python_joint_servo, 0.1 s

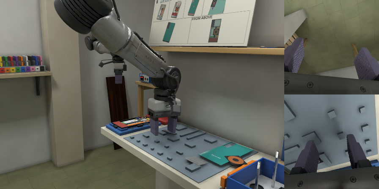R joints -3 65 -44 106 48 -60 -70, 276 -418 45, -2 0 -100, -95 -30 2, 53. L joints -19 52 -45 138 17 -86 62, 140 235 114, 0 0 -100, 0 100 0, 94. Torso joints 527. Base. Camera 122 -1128 314, 11 97 -21, 99 -11 1
right.servo_j([-0.045, 1.137, -0.760, 1.849, 0.834, -1.042, -1.216])
right.gripper.move(0.053)
left.servo_j([-0.334, 0.905, -0.790, 2.413, 0.295, -1.501, 1.078])
left.gripper.move(0.094)
torso.move(0.527)
base.move(0.000, 0.000, 0.000)

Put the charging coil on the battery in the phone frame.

right.servo_j([0.018, 1.114, -0.712, 1.712, 0.936, -1.063, -1.319])
left.servo_j([-0.334, 0.906, -0.790, 2.416, 0.296, -1.504, 1.079])
torso.move(0.526)
